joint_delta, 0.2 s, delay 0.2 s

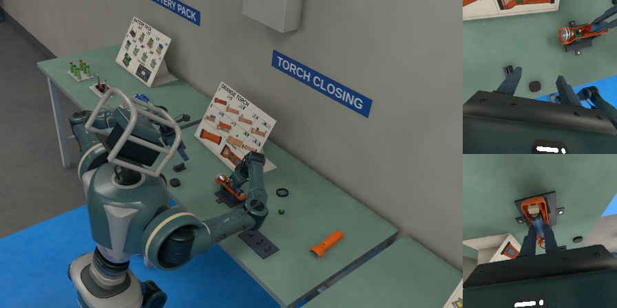R joints 78 0 -78 53 -89 71 -42, 555 103 79, -1 45 -90, -100 -1 1, 17. L joints 65 81 -60 119 -96 70 11, 451 328 158, 41 -20 -89, -44 -90 0, 70. Torso joints 351. Base. Camera -487 -1066 1339, 53 62 -58, 78 -62 5

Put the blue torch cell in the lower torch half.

R494499498497497494497484 B500500500
